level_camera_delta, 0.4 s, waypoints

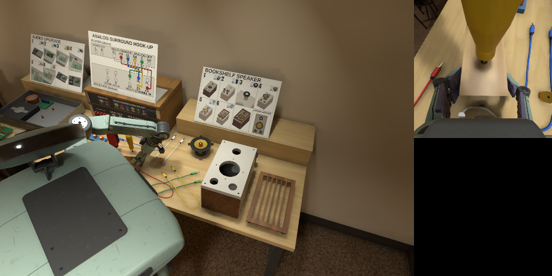R -358 1078 1014, -61 79 7, 12 0 99, 83. Base. Camera 1921, 0 68 73, 100 -1 0

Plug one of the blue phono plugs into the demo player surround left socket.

R508491499500500500504 B500500500
